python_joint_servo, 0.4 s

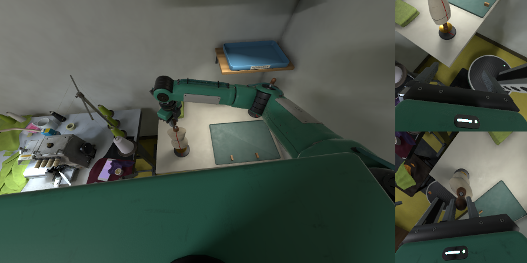R joints 66 10 -81 96 67 -97 -150, 497 53 367, -1 0 -100, 80 -60 -1, 27. L joints -49 21 11 127 61 -56 101, 248 254 206, 39 -54 -74, -89 -42 -16, 110. Torso joints 900. Base. Camera 119 -23 915, 49 -5 -87, -12 -99 -1
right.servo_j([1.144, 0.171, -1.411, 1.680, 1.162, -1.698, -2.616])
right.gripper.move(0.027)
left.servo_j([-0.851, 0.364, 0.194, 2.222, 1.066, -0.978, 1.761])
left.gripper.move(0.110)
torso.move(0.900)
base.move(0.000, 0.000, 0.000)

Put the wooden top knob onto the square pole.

right.servo_j([1.134, 0.169, -1.428, 1.673, 1.143, -1.687, -2.616])
right.gripper.move(0.021)
